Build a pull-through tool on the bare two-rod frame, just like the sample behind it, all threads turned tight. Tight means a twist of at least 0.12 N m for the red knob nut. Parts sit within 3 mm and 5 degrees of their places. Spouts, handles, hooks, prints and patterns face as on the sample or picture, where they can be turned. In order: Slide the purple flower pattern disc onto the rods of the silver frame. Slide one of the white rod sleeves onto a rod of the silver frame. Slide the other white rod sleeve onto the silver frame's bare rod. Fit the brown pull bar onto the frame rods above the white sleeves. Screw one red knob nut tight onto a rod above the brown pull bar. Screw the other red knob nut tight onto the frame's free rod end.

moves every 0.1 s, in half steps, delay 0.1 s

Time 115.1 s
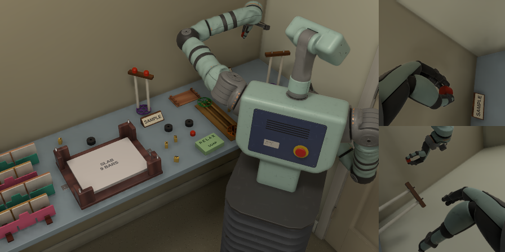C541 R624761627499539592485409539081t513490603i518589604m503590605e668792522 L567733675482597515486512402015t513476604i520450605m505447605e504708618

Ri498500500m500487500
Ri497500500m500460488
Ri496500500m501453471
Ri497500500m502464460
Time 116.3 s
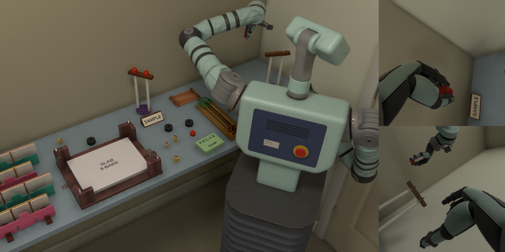C541 R624762627502540591481410540049t513497605i513581605m505537562e669792522 L571733674483598512488510401015t513476604i520450605m505447605e506708619

R511510494495506474500t500504501i500495501 L591504473486492488500
R526510492498514475500t501518499i501481499m500500498 L598506474489490483500
R538506491503518483500t500504500i500497500m500499500 L588516479492488480500
R548498492510522496500t500514499i500488499m500500499e492510474 L568528484495490483500t500486496i499505499
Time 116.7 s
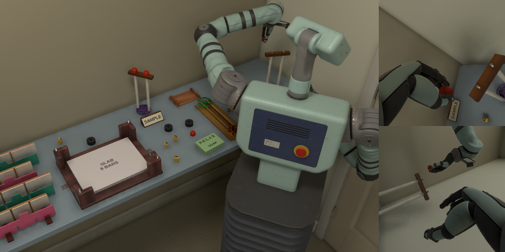C541 R628764627516542590468416544028t513511605i514566606m505537561e674790524 L592735669492600502495502400015t513476604i520450605m505447605e520706624

R548490501518520507500t499496500i499506500m500500501 L543534489499494487500
R538486513522514517500 L517536495499496493500
R519484526524506522500t500493500 L503526497
R502480537524500522500i500503500e466504525 L499510499
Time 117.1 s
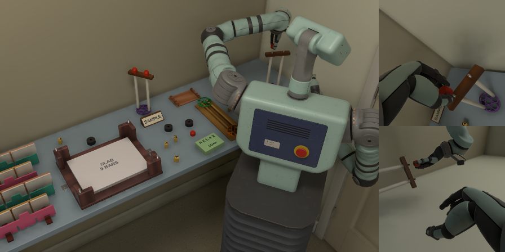C541 R638762628524531592480409536030t512510605i513569606m505537562e669793519 L600743667500600500500500400015t513476604i520450605m505447605e527710626

R485480545524494519500e489490549 L499500499
R471480553522488517500e509476569
R460480559522482517500e512468581
R448480564522478514500e503464586
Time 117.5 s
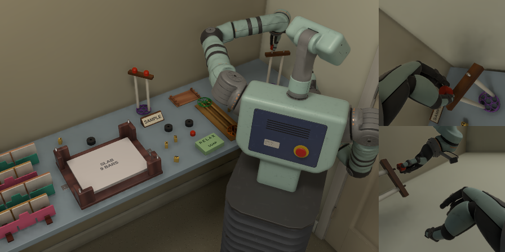C541 R633758640515517597492402519033t513508605i513570606m505537562e666791528 L600744667500600500500500400015t513476604i520450605m505447605e527711626

R443482564520476512500
R444484560515476510500
R454486547511480509500
R467488532508486506500
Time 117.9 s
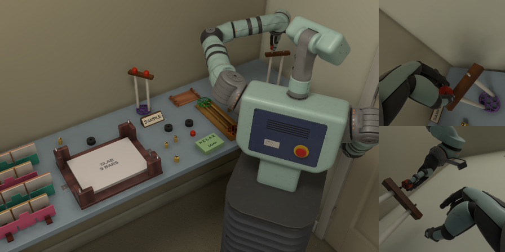C541 R621755654497504600498400504033t513508605i513570606m505537562e665783546 L599744667500600500500500400015t513476604i520450605m505447605e527711626

R481492518506492503500
R494494506501496501500
hold
hold
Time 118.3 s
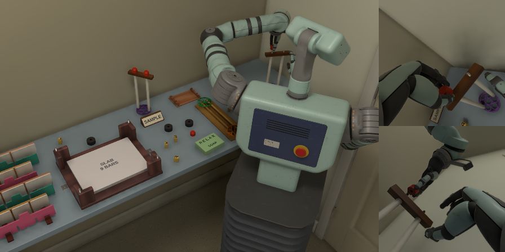C541 R617754658492500600500400500033t513508605i513570606m505537562e662778553 L599744667500600500500500400015t513476604i520450605m505447605e527711626

R501498496
hold
hold
L500498497
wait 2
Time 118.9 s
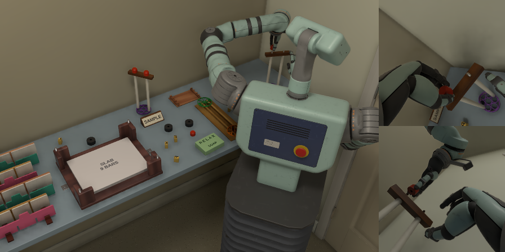C541 R617754658492501600500400501033t513508605i513570606m505537562e663778553 L599744667500600500500500400015t513476604i520450605m505447605e527711626

hold
R500496511t500505500i500496500
R500496528
R498496535i500496500
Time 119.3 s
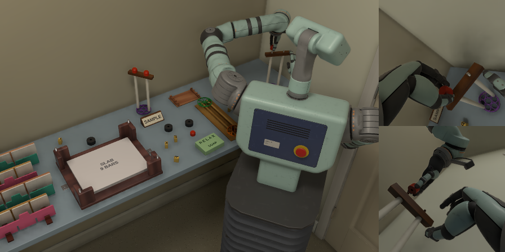C541 R617754660492501600500400501030t513510605i513568606m505537562e662778554 L599744667500600500500500400015t513476604i520450605m505447605e527711626

R497496537t500504500i500495500
R498496530t500504500i500495500
R498494521t500504500i500494500
R498494510t500504500i500494500
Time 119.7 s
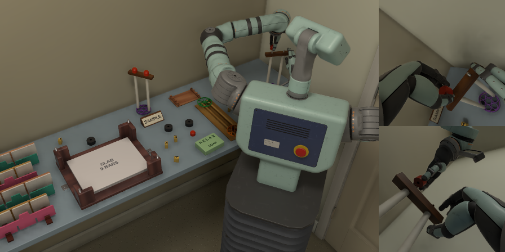C541 R617754668492501600500400501022t513515605i513563606m505537562e659772560 L599744667500600500500500400015t513476604i520450605m505447605e527711626

Rt500504500i500494500
Rt500505500i500494500
Rt500505500i500494500
Rt499505500i500494500
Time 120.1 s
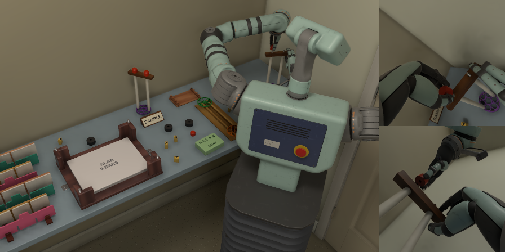C541 R616754669492501600500400501014t513520605i513556606m505537562e658771562 L599744667500600500500500400015t513476604i520450605m505447605e527711626

Rt499505500i500494500
R503496497501500499500t500505500i501493500
Rt500506500
Rt500506499i500499499
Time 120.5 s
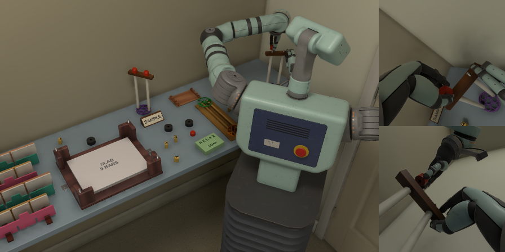C541 R617754669492500600500400500005t513525605i513550606m505537562e658771562 L599744667500600500500500400015t513476604i520450605m505447605e527711626

Ri501493498
Rt502517494i504480492m500500498
Rt504527488i506469484m500500497
Rt504531484i507466480
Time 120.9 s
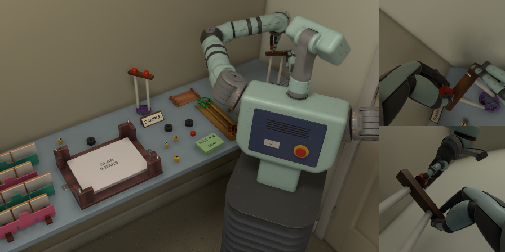C541 R617754669492500600500400500002t513528605i513548606m505537561e658771562 L599744667500600500500500400015t513476604i520450605m505447605e527711626

Rt504531484m500500497 L501500499
Ri507467480 L501502499
Rm500500497
hold
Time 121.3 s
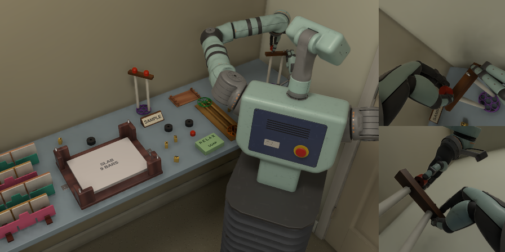C541 R617754669492500600500400500001t513529604i514548606m505537558e658771562 L599745667500600500500500400015t513476604i520450605m505447605e527712626

hold
Rm500500498 L501498496
L501502496501502501500
L500502494501516501500
Rm500500498 L499500496501530499500
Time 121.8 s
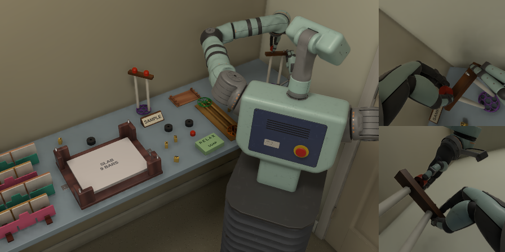C541 R617754669492500600500400500001t513529604i514548606m505537555e658771562 L599745667500600500499500400015t513476604i520450605m505447605e527712626

L500502497501538499500
L500502497500538500500
L500500497500538500500
L501500496500538500500
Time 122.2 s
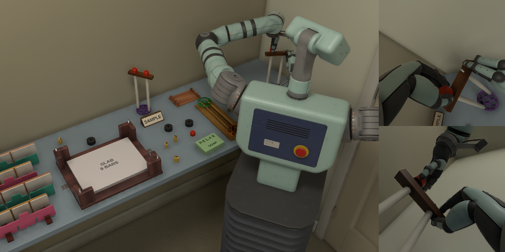C541 R617754669492500600500400500001t513529604i514548606m505537554e658771562 L599746667500600501474500404015t513476604i520450605m505447605e522716625

L501500496500538500500
L501500496500538500500
L500502497500538500500
L500502497500538500500
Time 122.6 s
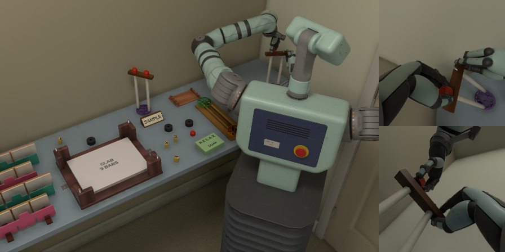C541 R617754669492500600500400500001t513529604i514548606m505537553e658771562 L599747667500600500447500415015t513476604i520450605m505447605e518720624

L501500496500538500500
L501498496500542500500
L500498497500560500500
L499498496500580500500
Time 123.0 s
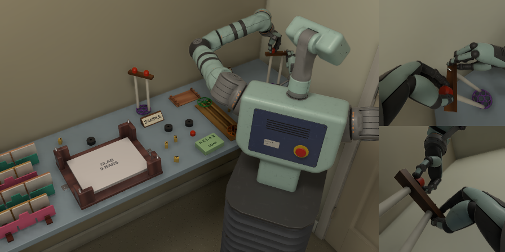C541 R617754669492500600500400500001t513529604i514548606m505537553e658771562 L599748667500600500424500435015t513476604i520450605m505447605e516723624

L499498496500590500500e532526508
L500498497500592500500
L500496497500592500500
L501494496501592499500
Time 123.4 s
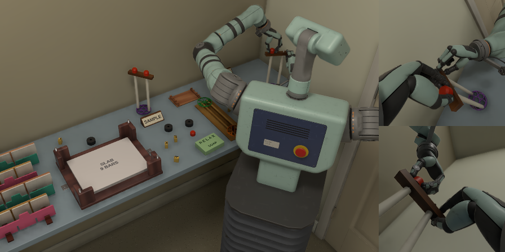C541 R617754669492500600500400500001t513529604i514548606m505537553e658771562 L599748667500600499400500494015t513476604i520450605m505447605e521727625

L501496496503592500500
L500496497501586501500
L500496497501554501500
L501496496501520501500
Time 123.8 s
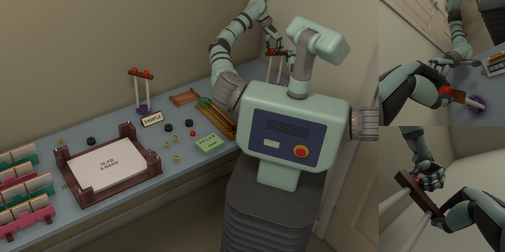C541 R617754669492500600500400500001t513529604i514548606m505537553e658771562 L598748667501600499418501558015t513476604i520450605m505447605e538723627

hold
hold
hold
hold
